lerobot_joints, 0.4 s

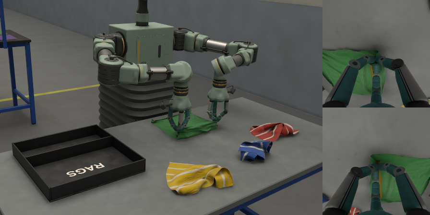R joints 87 29 -92 106 -127 105 73, 473 -104 44, 0 0 -100, -87 49 0, 0, tips 0 -3 146, 7 9 147, -7 2 142. L joints 87 31 -92 108 -128 105 74, 467 116 43, 0 0 -100, 86 51 0, 1, tips 0 6 147, 5 -8 147, -9 -5 141. Torso joints 344. Base. Camera 1580 -1029 655, -75 56 -34, 59 81 4
{"right_j1.pos": 86.7, "right_j2.pos": 29.0, "right_j3.pos": -92.1, "right_j4.pos": 105.6, "right_j5.pos": -127.5, "right_j6.pos": 105.3, "right_j7.pos": 73.2, "right_grip.pos": 0, "right_thumb_x.pos": 0.0, "right_thumb_y.pos": -3.2, "right_thumb_z.pos": 146.2, "right_index_x.pos": 7.0, "right_index_y.pos": 8.7, "right_index_z.pos": 146.5, "right_middle_x.pos": -7.3, "right_middle_y.pos": 2.2, "right_middle_z.pos": 141.7, "left_j1.pos": 86.7, "left_j2.pos": 30.9, "left_j3.pos": -92.4, "left_j4.pos": 107.6, "left_j5.pos": -127.6, "left_j6.pos": 105.3, "left_j7.pos": 74.2, "left_grip.pos": 1, "left_thumb_x.pos": 0.0, "left_thumb_y.pos": 6.0, "left_thumb_z.pos": 146.6, "left_index_x.pos": 5.3, "left_index_y.pos": -7.6, "left_index_z.pos": 146.9, "left_middle_x.pos": -8.8, "left_middle_y.pos": -4.8, "left_middle_z.pos": 141.0, "t1.pos": 344.3, "forward.pos": 0.0, "left.pos": 0.0, "turn_left.pos": 0.0}

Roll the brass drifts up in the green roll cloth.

{"right_j1.pos": 85.9, "right_j2.pos": 29.6, "right_j3.pos": -92.4, "right_j4.pos": 108.1, "right_j5.pos": -128.4, "right_j6.pos": 105.3, "right_j7.pos": 75.2, "right_grip.pos": 18, "right_thumb_x.pos": 0.0, "right_thumb_y.pos": 20.6, "right_thumb_z.pos": 129.3, "right_index_x.pos": -21.9, "right_index_y.pos": -13.1, "right_index_z.pos": 121.1, "right_middle_x.pos": 13.8, "right_middle_y.pos": -8.4, "right_middle_z.pos": 125.9, "left_j1.pos": 85.7, "left_j2.pos": 31.4, "left_j3.pos": -92.6, "left_j4.pos": 110.0, "left_j5.pos": -128.2, "left_j6.pos": 105.1, "left_j7.pos": 75.7, "left_grip.pos": 16, "left_thumb_x.pos": 0.0, "left_thumb_y.pos": -19.9, "left_thumb_z.pos": 128.8, "left_index_x.pos": -24.7, "left_index_y.pos": 14.1, "left_index_z.pos": 118.8, "left_middle_x.pos": 10.8, "left_middle_y.pos": 5.8, "left_middle_z.pos": 126.6, "t1.pos": 344.3, "forward.pos": 0.0, "left.pos": 0.1, "turn_left.pos": 0.0}
